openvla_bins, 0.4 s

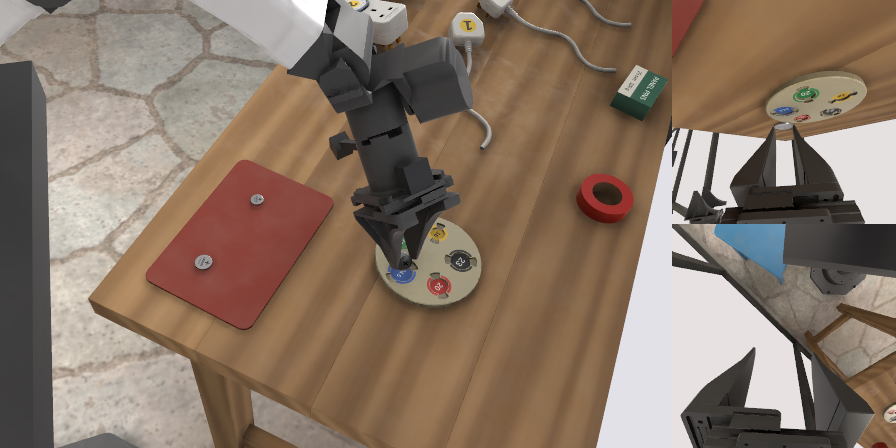R -49 379 325, -5 58 81, -27 -79 55, 75. L 73 34 731, 32 91 25, 86 -39 33, 23. Camera 1447, 6 -58 -81

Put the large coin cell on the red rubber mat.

128 128 128 128 128 128 255 110 114 122 128 127 128 70
